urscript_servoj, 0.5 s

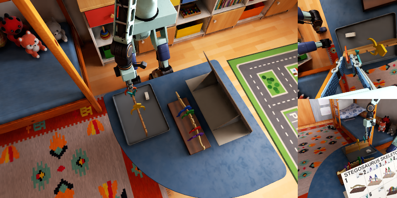R joints 24 29 -10 123 10 29 48, 370 -214 133, 1 0 -100, 100 0 1, 22. Torso joints 329. Base. Camera 824 -275 949, -38 15 -91, 35 94 0
servoj([0.4135, 0.5055, -0.1729, 2.1435, 0.1798, 0.4982, 0.8439])
rq_move(214)
set_torso([0.329])
set_base([0.000, 0.000, 0.0000])

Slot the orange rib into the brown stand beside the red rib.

rq_move(253)
